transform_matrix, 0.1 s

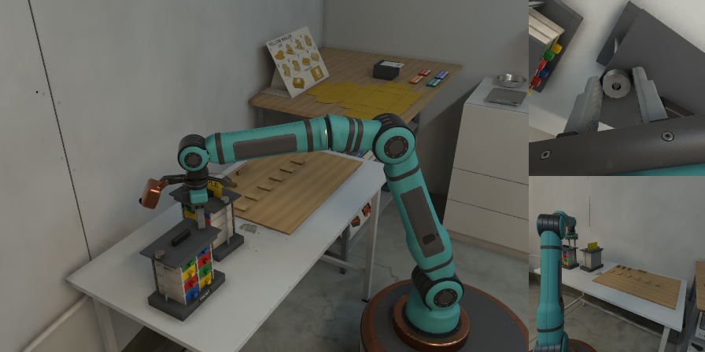R 797 221 213, 0 -1 -100, -39 92 -1, 33. Base. Camera 350 1400 1045, 18 -86 -48, -98 -20 -2
matrix: -0.920 -0.393 0.000 0.797 -0.393 0.920 -0.006 0.221 0.002 -0.005 -1.000 0.213; gripper: 0.033
base: 0.000 0.000 0.000

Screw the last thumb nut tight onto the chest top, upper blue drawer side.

matrix: -0.527 -0.850 -0.003 0.798 -0.850 0.527 0.001 0.220 0.001 0.003 -1.000 0.213
